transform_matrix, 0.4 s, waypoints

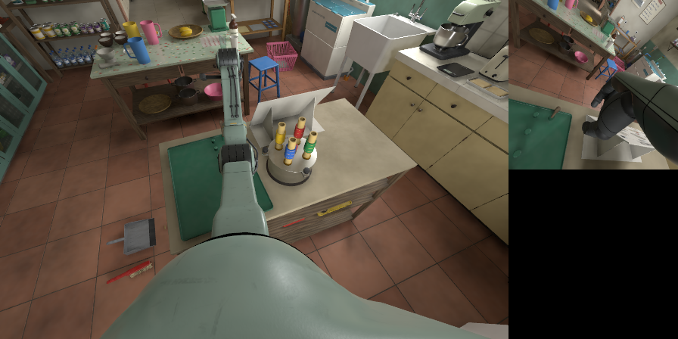R 884 -29 1057, -1 0 -100, 99 -11 -1, 23, tips 20 27 149, 20 85 150, 8 52 89, -13 49 79. Base. Head -9 54. Camera 102 -12 1584, 58 -10 -81, -16 -99 0
matrix: 0.106 0.994 -0.007 0.884 0.994 -0.106 0.002 -0.029 0.001 -0.007 -1.000 1.057; gripper: 0.023; thumb: 0.020 0.027 0.149; index: 0.020 0.085 0.150; middle: 0.008 0.052 0.089; ring: -0.013 0.049 0.079
base: 0.000 0.000 0.000
head: -0.164 0.942

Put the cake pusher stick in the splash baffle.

matrix: 0.038 0.999 -0.001 0.917 0.999 -0.038 -0.003 0.030 -0.003 -0.001 -1.000 0.973; gripper: 0.026; thumb: 0.019 0.025 0.149; index: 0.020 0.087 0.150; middle: 0.008 0.053 0.090; ring: -0.013 0.049 0.080
head: -0.162 0.942
